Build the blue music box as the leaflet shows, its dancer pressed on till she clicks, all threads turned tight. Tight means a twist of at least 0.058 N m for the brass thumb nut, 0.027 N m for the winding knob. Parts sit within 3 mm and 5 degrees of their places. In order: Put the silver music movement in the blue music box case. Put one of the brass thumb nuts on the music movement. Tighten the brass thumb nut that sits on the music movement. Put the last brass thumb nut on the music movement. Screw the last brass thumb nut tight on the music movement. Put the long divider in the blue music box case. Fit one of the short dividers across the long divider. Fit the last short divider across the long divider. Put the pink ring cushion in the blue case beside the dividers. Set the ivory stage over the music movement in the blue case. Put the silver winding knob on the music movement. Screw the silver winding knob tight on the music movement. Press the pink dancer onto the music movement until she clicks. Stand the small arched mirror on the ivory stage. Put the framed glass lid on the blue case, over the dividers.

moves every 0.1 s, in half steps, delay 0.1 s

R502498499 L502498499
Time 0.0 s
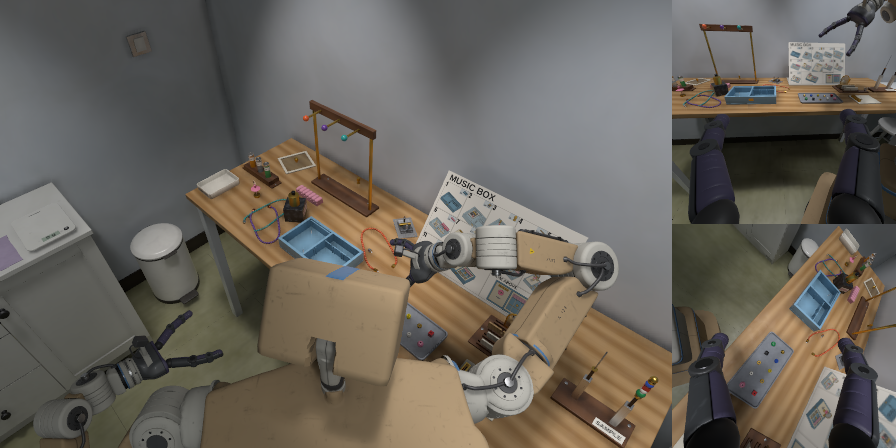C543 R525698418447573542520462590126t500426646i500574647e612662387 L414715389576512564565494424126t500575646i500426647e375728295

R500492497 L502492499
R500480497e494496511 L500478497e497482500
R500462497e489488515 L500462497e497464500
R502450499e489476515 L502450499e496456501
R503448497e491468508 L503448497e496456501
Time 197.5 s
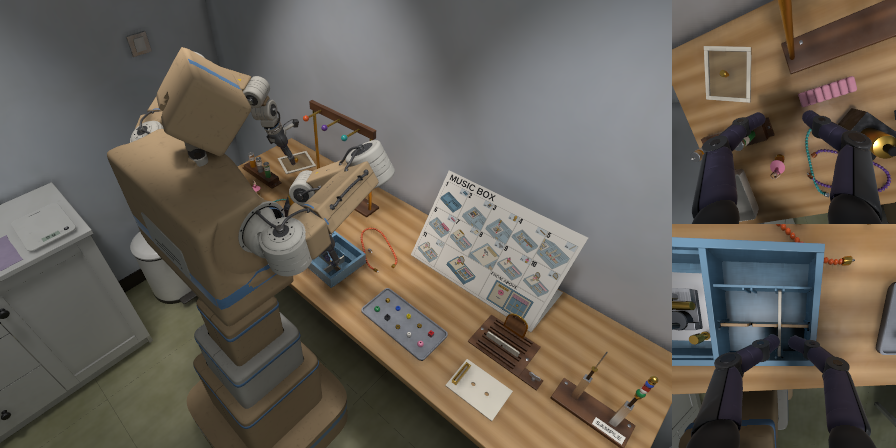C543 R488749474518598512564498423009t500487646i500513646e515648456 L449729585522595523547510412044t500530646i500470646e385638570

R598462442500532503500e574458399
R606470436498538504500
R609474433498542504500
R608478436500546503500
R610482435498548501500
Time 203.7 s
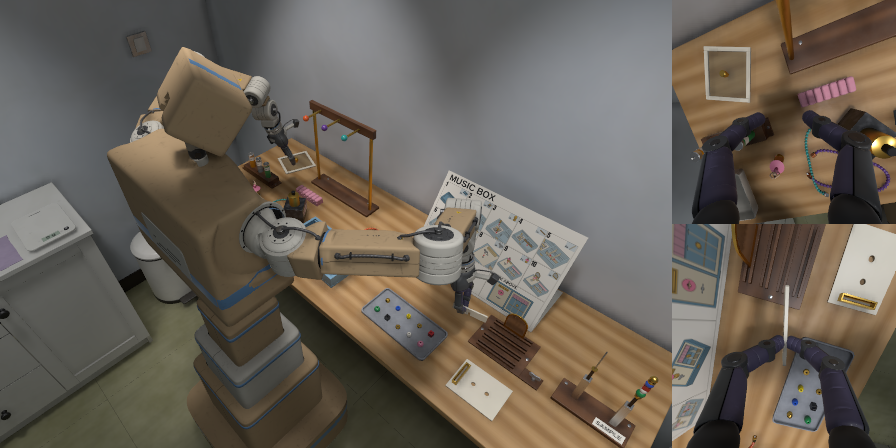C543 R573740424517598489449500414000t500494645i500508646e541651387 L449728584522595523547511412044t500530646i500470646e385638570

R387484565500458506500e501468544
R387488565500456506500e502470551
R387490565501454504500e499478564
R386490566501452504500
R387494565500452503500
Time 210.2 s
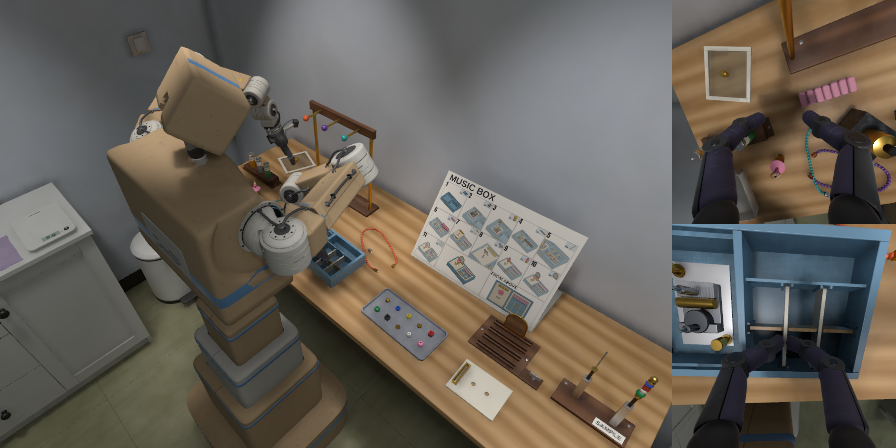C543 R479758484518598512567497426000t500494646i500508646e505655463 L449729584522595523547511412044t500530646i500470646e385638570

hold
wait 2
Rt500509496i500486493 L500498497499492498500t500503500i500498500
Rt500499500i500499500 L502500496495484497500
Rt500498500i500502500 L502504496489470494500
R500494497t500497500i500504500 L503506497485456489500
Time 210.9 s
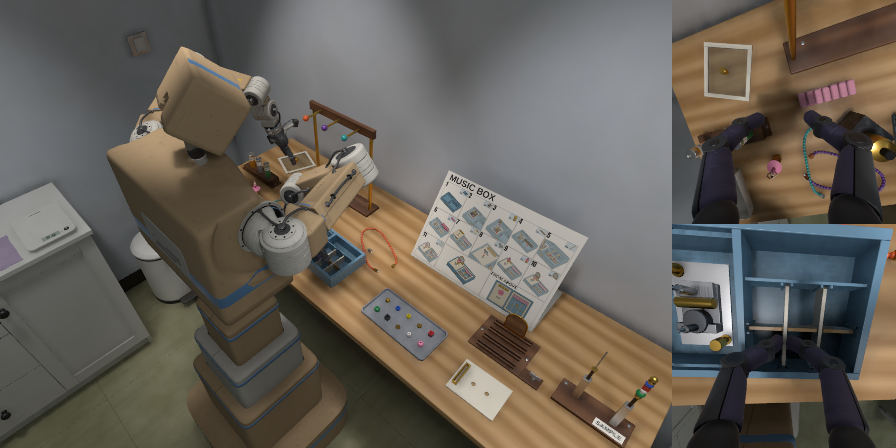C543 R479758483518598512567497426000t500492646i500508646e505655463 L449729584522595523552508415047t500532646i500469646e385639570

R500484497 L505508496484446487500
R500470497i500502500 L505508496481440487500
R507458496502500499500 L505506496478436487500
R519450492503500500500t500498499 L502506496478436487500
R552446484507500499500t500498500 L502506496480436489500
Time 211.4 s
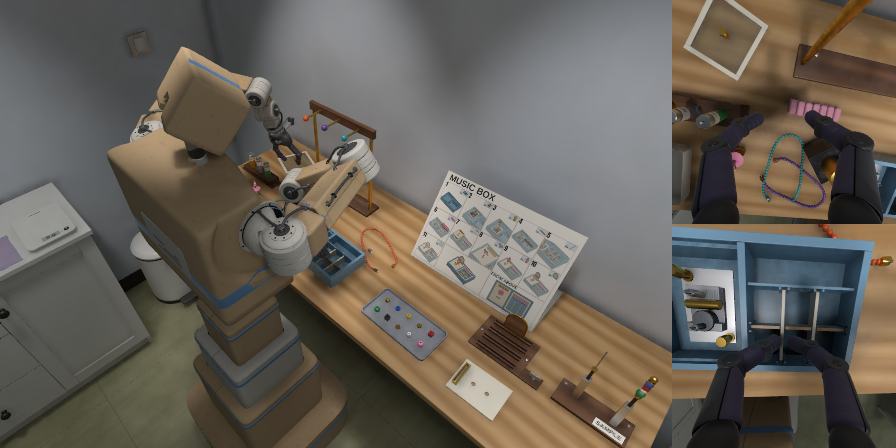C543 R480752483518597513567497426006t500489646i500512646e506651462 L450732584522596518587489451048t500533646i500468646e385643571

R590448476510498499500t500498500i500501500 L503506497478434490500
R611458470513498500500 L505506496479436491500
R616470469514498501500e594472382 L505504496479436491500
R604478471511500501500i500501501e577488387 L502504496479434491500
R585482477508500501500e556500402 L500506497478434493500
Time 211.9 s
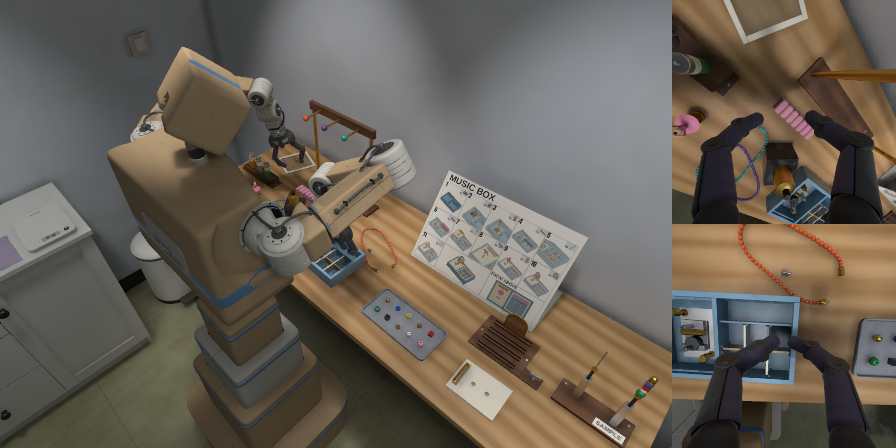C543 R503741478518596522568505427009t500487646i500512646e526641442 L451734584522597512596476512048t500533646i500468646e385648572

R557488483504500499500e532502436 L502504499479436494500
R533494490 L502506499479436494500
R515496495502500499500 L500506497479434494500
R506498498 L500506497479434497500
L503504497479434497500
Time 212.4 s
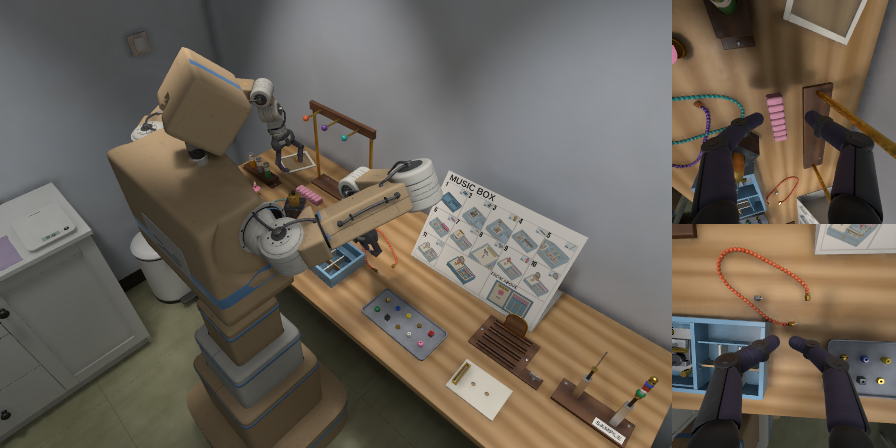C543 R517739474518595526568508427010t500487646i500513647e535640425 L452736584522597506570479569048t500533646i500468646e385653572

L503504497479436497500e511510501
L500504497477436498500
R499496498 L500504497479434500500
L500504497479436500500
L502504496479436500500
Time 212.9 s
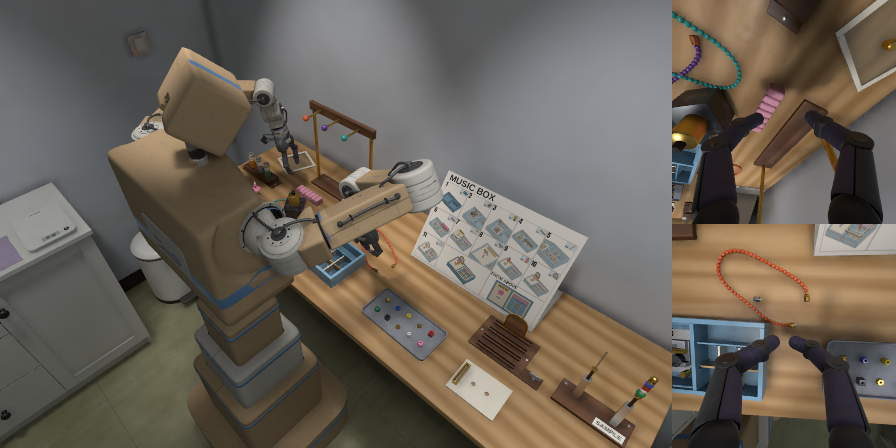C543 R517739474518595527568508427010t500487646i500513647e535640425 L452738583522598500516496599048t500533646i500468646e386656572

L500504497479434503500
L503504497479434503500
L502504496479436503500
L502504496480434504500
L500504497480436504500e514500498
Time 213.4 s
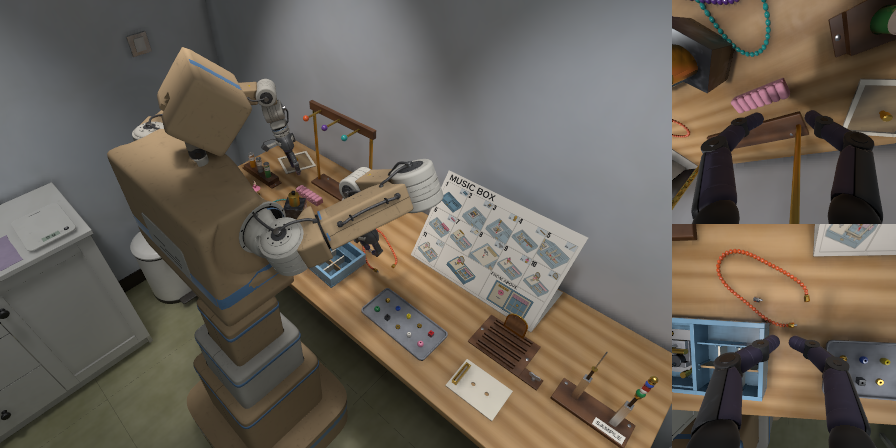C543 R517739475518595527568508427010t500487646i500513647e535640425 L453740583522597494457516589048t500533646i500468646e388660571

L500506497478436505500
L500504497480436507500
L502506496480436507500e519502497
L502506496478436508500
L502504496478436508500
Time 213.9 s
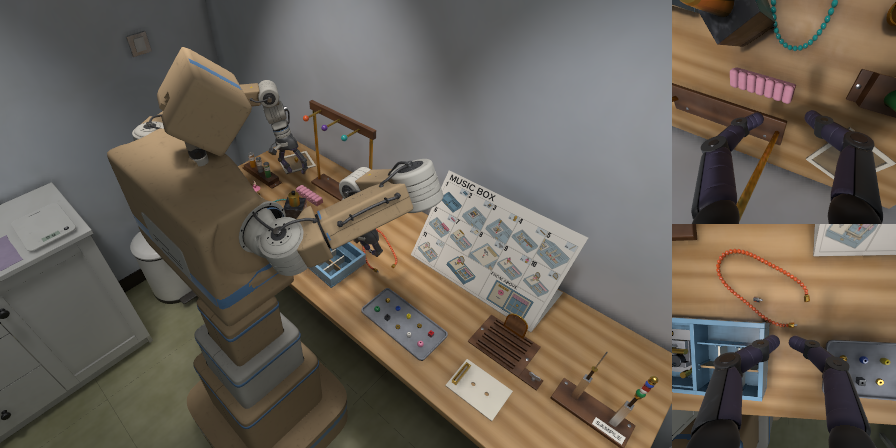C543 R517739475518595527568508427010t500487646i500513647e535640425 L454743583522597488414525544048t500533646i500468646e390661571

L500506494479436510500
L500506497479436510500e519506494
L502508496478436511500
L502508496478436511500
L500508494479436513500e520506493
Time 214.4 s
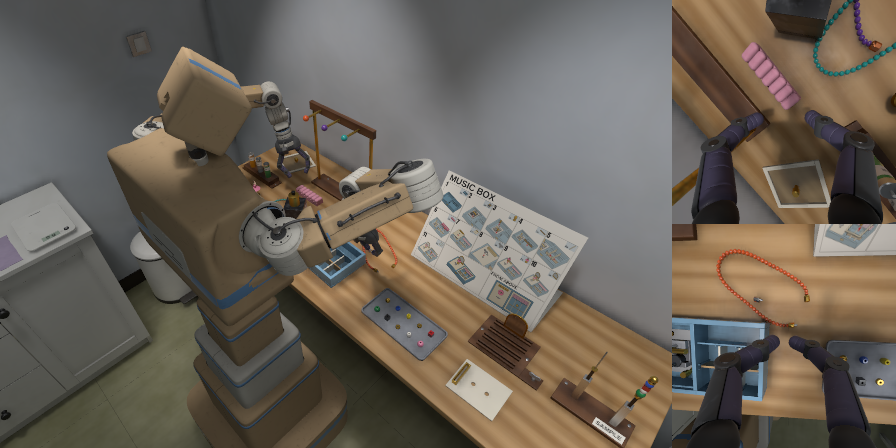C543 R517739475518595527568508427010t500487646i500513647e535640425 L455745582522596482403519483048t500533646i500468646e394664569

L500508494482442513500e520502493
L500506494485452510500
L500506494487460509500
L499502496491474505500
L499500496495484504500e512496495
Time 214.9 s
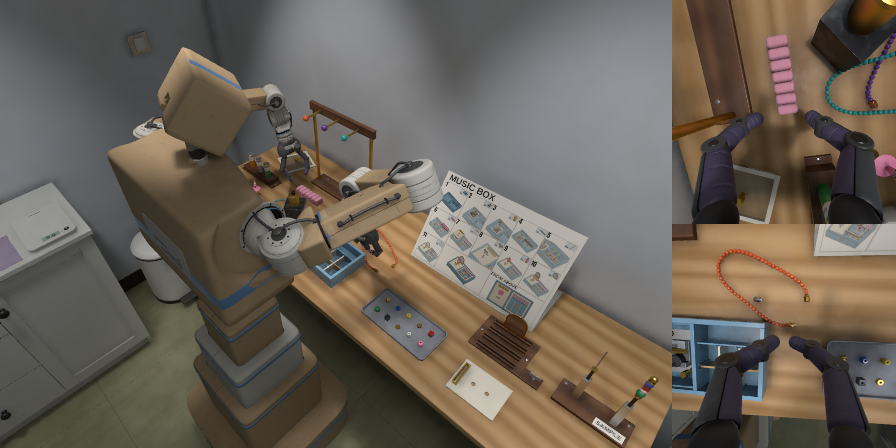C543 R517739474518595527568508427010t500487646i500513647e535640425 L456748582523595477423503437048t500533646i500468646e397666568

L497500497497492503500
L499498496498496501500
hold
hold
hold
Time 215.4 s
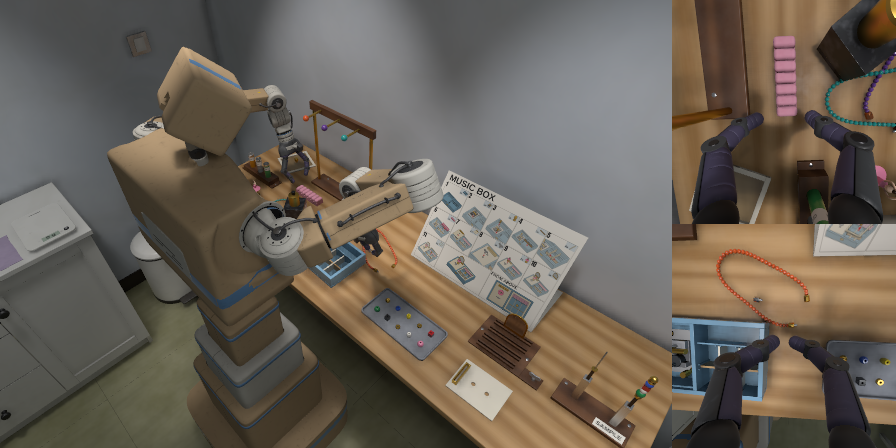C543 R517739474518595527568508427010t500487646i500513647e535640425 L456748582522595476428500430048t500533646i500468646e398665567

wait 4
L498496494
hold
hold
hold
L498510491
L497522487
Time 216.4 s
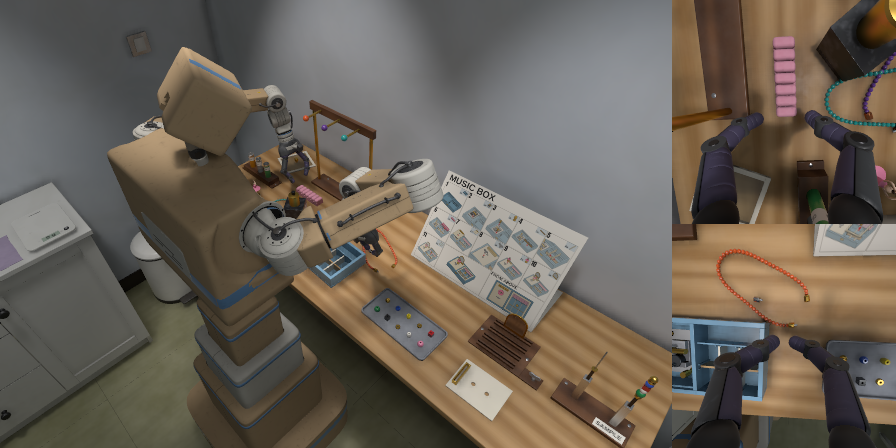C543 R517739474518595527568508427010t500487646i500513647e535640425 L456748581523595477428500430048t500533646i500468646e398665568

L501534483
L504542483502498499500
L504536486
L503520492
L500508494
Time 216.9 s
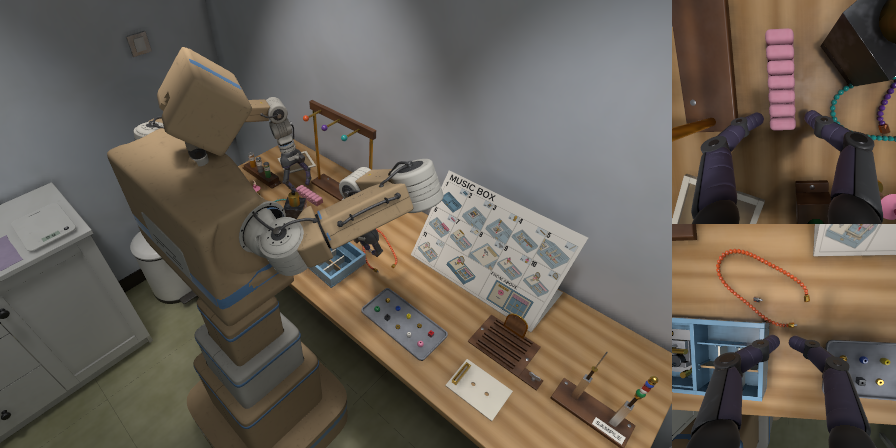C543 R517739475518595527568508427010t500487646i500513647e535640425 L457758578523595477429500430048t500533646i500468646e398671566

L499502496
L499498496
hold
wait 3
L497496497t500496500i500505500
L499496498498502501500
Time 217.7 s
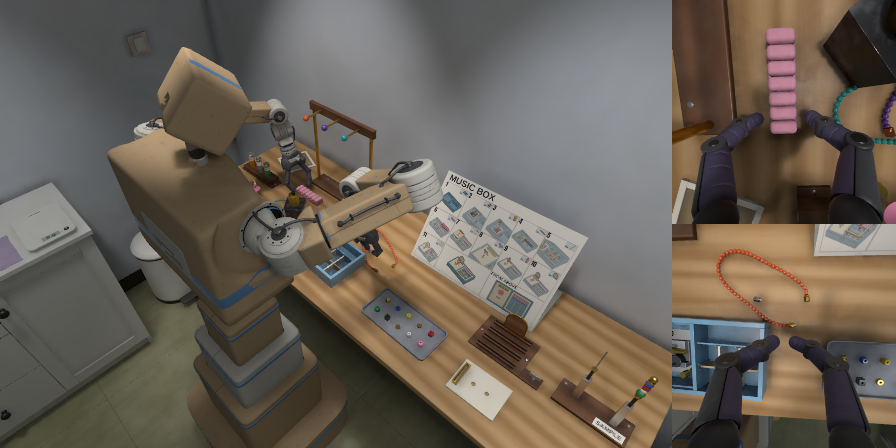C543 R517739474518595527568508427010t500487646i500513647e535640425 L457759578523595477429500430048t500533646i500468646e399672566

L499496498t500496500
Lt500496500i500505500
Lt500496500
Lt500496500i500504500
Lt500496500i500504500
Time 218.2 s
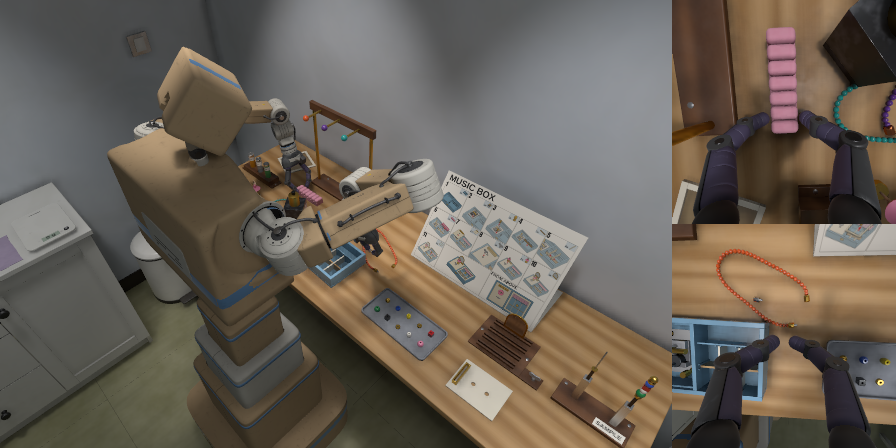C543 R517739474518595527568508427010t500487646i500513647e535640425 L458759578522595476428499430034t500526646i500475646e401672565

Lt500496500i500504500
Lt500498500i500504499
L497494497t500492497i500513495
L497484497t500486495i500522492
L496468495t500484494i500523491
L496442495t500484494i500523491
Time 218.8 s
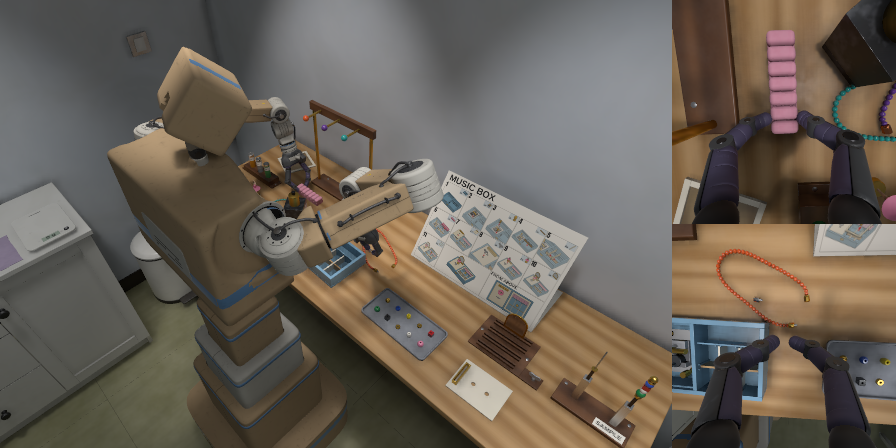C543 R517739475518595527568508427010t500487646i500513647e535640425 L458757579522595476428499430028t500523646i500479646e401671565

L493416492
L488392486e467432517
L479376479500500500500e457408521
L462382464e444408514
L449396449e436418508
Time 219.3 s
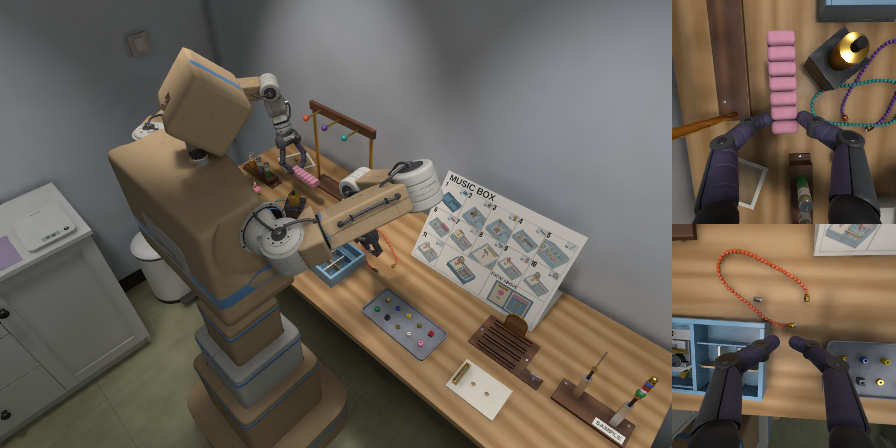C543 R517739475518595527568508427010t500487646i500513647e535640425 L455732576523595477428501430027t500523645i500479646e391657570

L443448443e439458505
L447492448
L466518466
L484522485
L496514493
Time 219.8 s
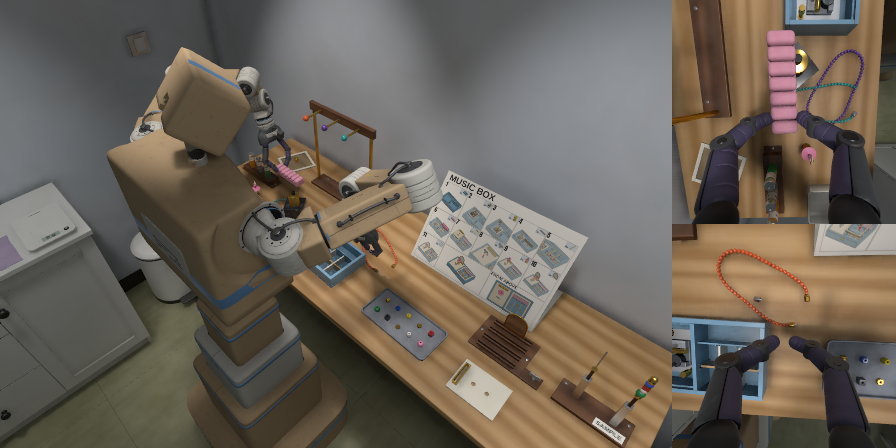C543 R517739474518595527568508427010t500487646i500513647e535640425 L443725565523595477428500430027t500523645i500479646e375648573

L499502496
hold
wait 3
L500498497
L502498499
hold
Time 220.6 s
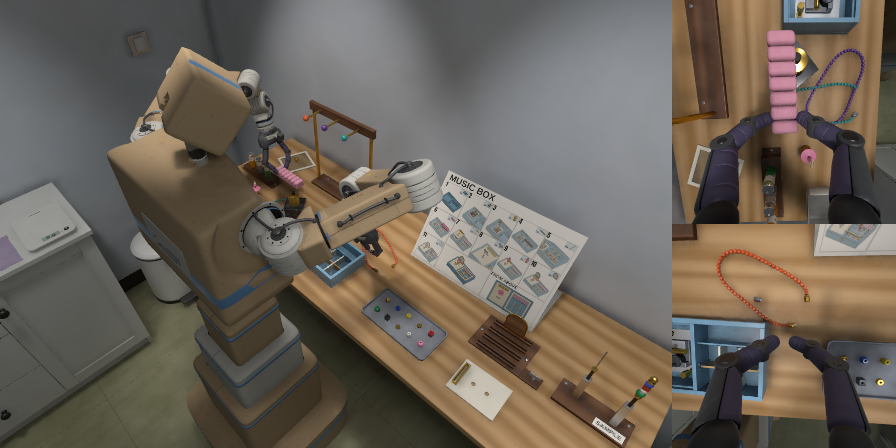C543 R517739475518595527568508427010t500487646i500513647e535640425 L443726565523595476428500430027t500523645i500479646e375649573

hold
hold
B499498500
B496491500
B493481500
B489472500
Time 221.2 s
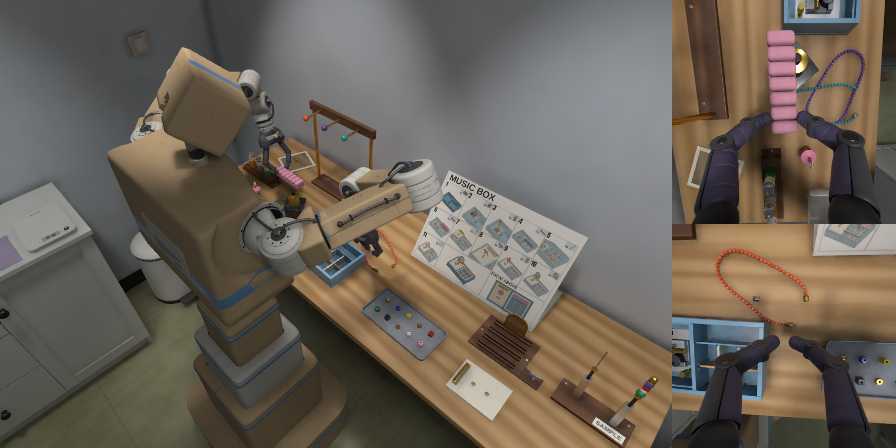C543 R518739474518595526568507427010t500487646i500513647e536640423 L444727564523594476428500430027t500523645i500479646e376649571

B485463500
B482455500
B480450500
B478446500
B477443500
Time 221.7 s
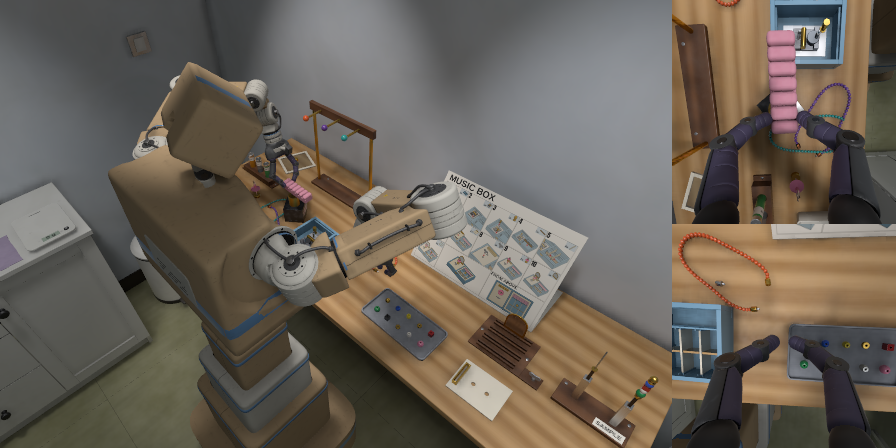C543 R526739452518595527568508427010t500487646i500513647e545640403 L452726543523595477428500430027t500523645i500479646e384649551

B477443499
L499498498 B477444499
B479447500
B481452500
B483459500
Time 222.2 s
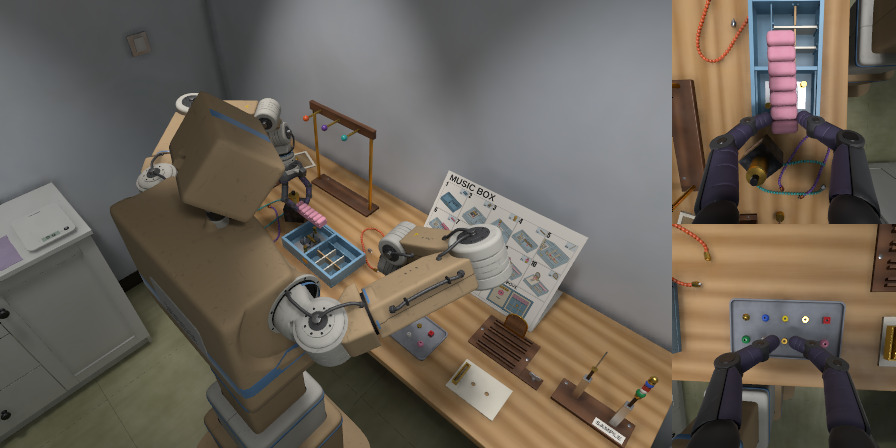C543 R539739422518595527568508427010t500487646i500513647e557640373 L465726512522595477428500430027t500523645i500479646e396649521

B486466500
L494498502500500500500 B490474500
B494485500
hold
hold
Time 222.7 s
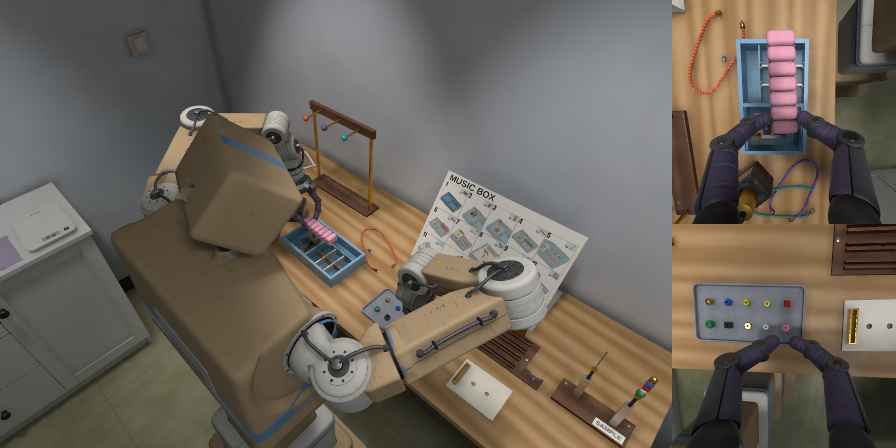C543 R546739405518595527568508427010t500487646i500513647e563640356 L472726495522595477428500430027t500523645i500479646e403649504

hold
hold
hold
L513504500
L531516508
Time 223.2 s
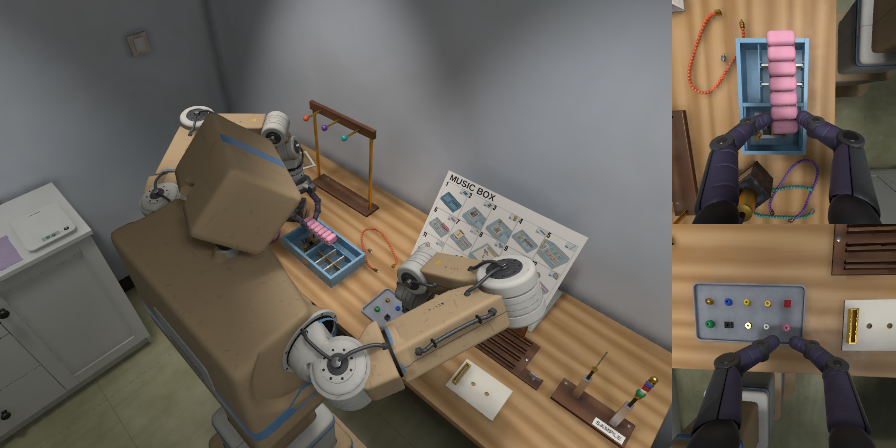C543 R545739406518595527568508427010t500487646i500513647e563640356 L471726496522595477428500430027t500523645i500479646e403649504

L558534516500502500500
L578550520502504499500
L574560518502506499500
L554562514
L531546508t500484494i500522492
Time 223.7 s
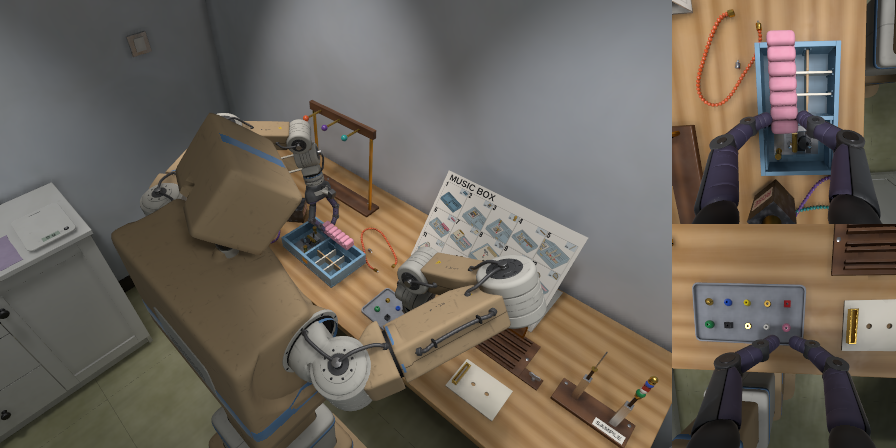C543 R546739406518595527568508427010t500487646i500513647e563640356 L487737501521595475426499433027t500523645i500479646e422654501

L513528502503500497500
L502514499
L499504498
L499500498
hold
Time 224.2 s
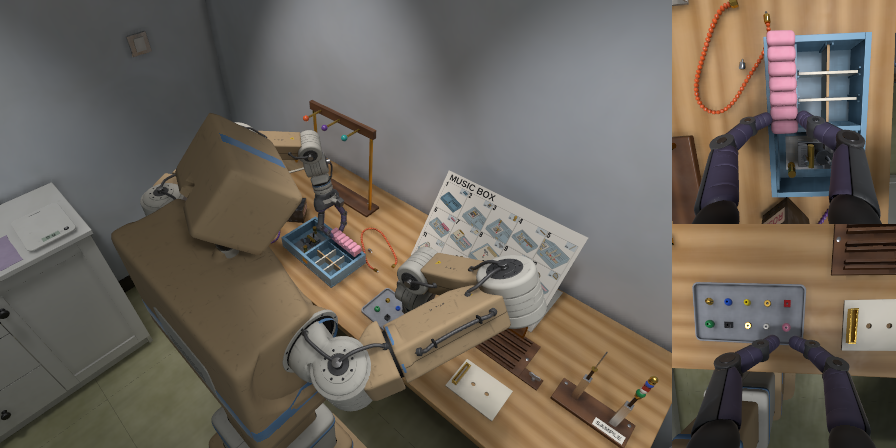C543 R545739406518595527568508427010t500487646i500513647e563640356 L491745502522595476426500433027t500523645i500479646e428659499

hold
L497498497
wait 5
L497496497
L496496495
hold
hold
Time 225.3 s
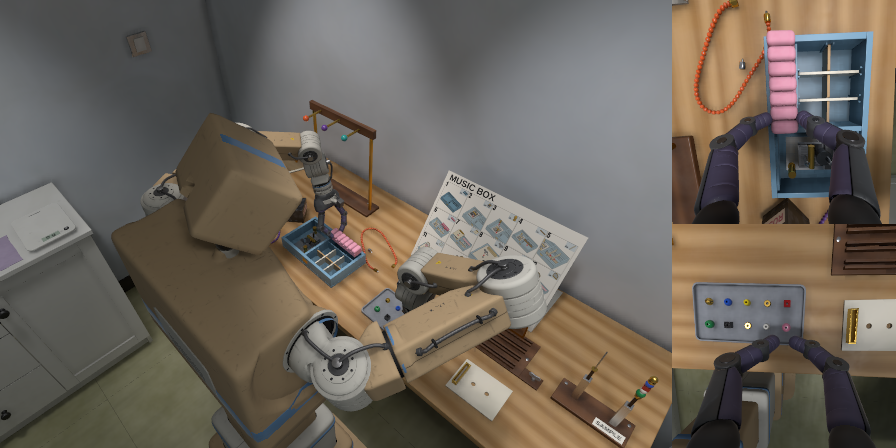C543 R545739406518595527568508427010t500487646i500513647e563640356 L491746502522595476426500433027t500523645i500479646e427659499

hold
L497498497497502500500
L496500498496502498500
L494502500495500497500
L494504500495500497500
L496502498495500497500
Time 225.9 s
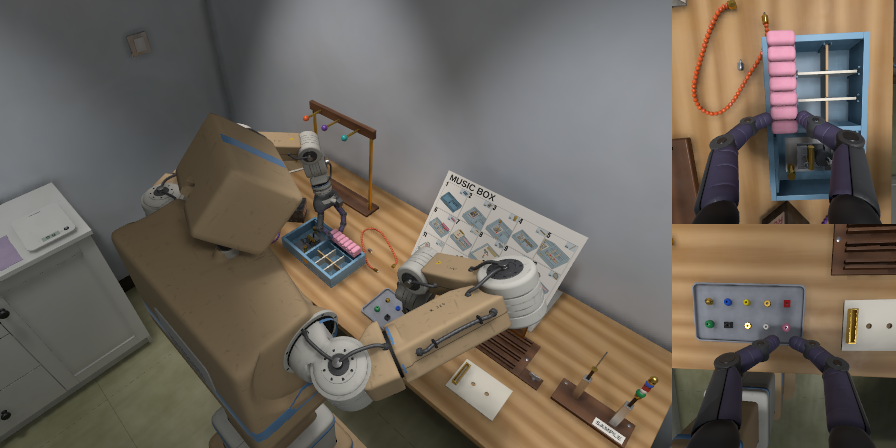C543 R545739406518595527568508427010t500487646i500513647e563640356 L490746502523594473425499433027t500523645i500479646e427660499

L497502497
L497506497499500498500
L497510497
L494506500
L493500501
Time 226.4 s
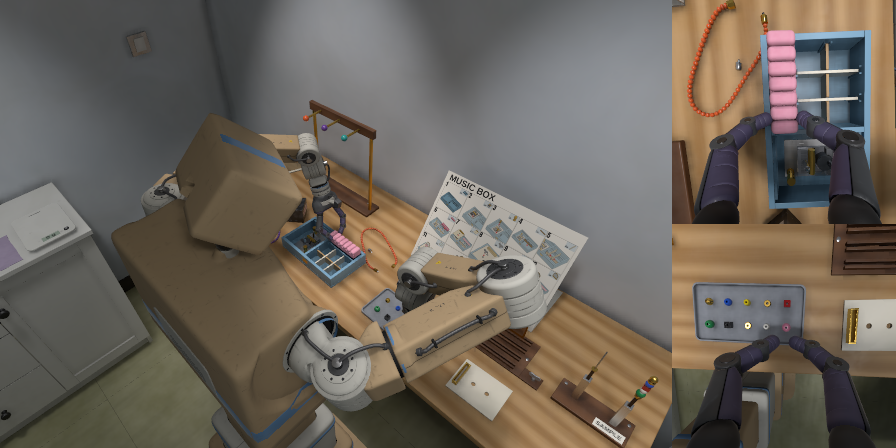C543 R545739406518595527568508427010t500487646i500513647e563640356 L490748502524593471425499434027t500523645i500479646e427662499

L496498498505500503500
L499498498508500506500
L502498499505500506500
L501498502
L500504500
